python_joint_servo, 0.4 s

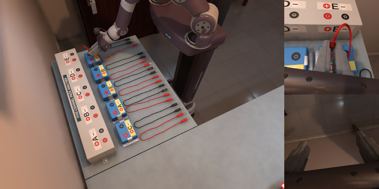R joints 43 48 7 88 0 38 -43, 399 -504 126, 0 0 -100, 0 100 0, 94. L joints -44 46 32 82 -137 39 -16, 529 -125 105, 80 -17 -58, -21 -98 -1, 11. Torso joints 789. Base. Camera 613 705 870, -24 -49 -84, -90 44 0
right.servo_j([0.749, 0.831, 0.120, 1.532, 0.000, 0.658, -0.749])
right.gripper.move(0.094)
left.servo_j([-0.761, 0.803, 0.566, 1.439, -2.396, 0.687, -0.285])
left.gripper.move(0.011)
torso.move(0.789)
base.move(0.000, 0.000, 0.000)

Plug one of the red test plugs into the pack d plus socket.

right.servo_j([0.749, 0.831, 0.120, 1.532, 0.000, 0.659, -0.749])
left.servo_j([-0.757, 0.855, 0.576, 1.397, -2.422, 0.702, -0.258])
left.gripper.move(0.000)
